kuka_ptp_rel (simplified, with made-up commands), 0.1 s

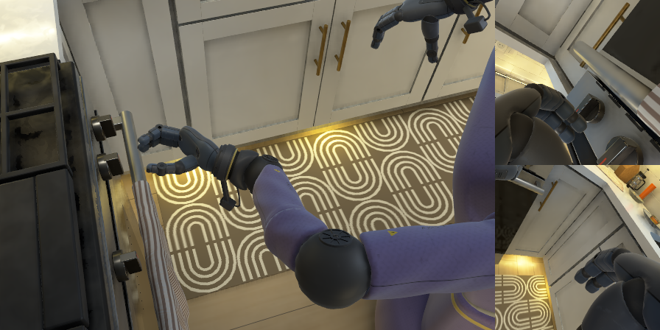R joints 145 19 -82 123 90 -98 104, 461 -27 925, 0 0 -100, 100 0 0, 83, tips 17 -11 104, 26 92 107, 7 92 107. L joints -57 138 52 97 -18 -73 30, 780 338 831, 64 74 21, -75 66 -1, 40, tips 17 -13 105, 26 -68 106, 7 -68 106. Torso joints 82. Camera 397 704 1500, 27 -52 -81, -88 -47 0

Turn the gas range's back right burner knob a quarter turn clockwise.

L: PTP_REL {A1 -0.03, A2 -0.02, A3 -0.04, A4 -0.64, A5 -0.11, A6 0.60, A7 0.27}
L: GRIP(37.2)
L: SET_thumb({thumb_x 0.2, thumb_y -2.9, thumb_z 0.0})
L: SET_index({index_x 0.0, index_y 2.6, index_z 0.0})
L: SET_middle({middle_x 0.0, middle_y 2.6, middle_z 0.0})
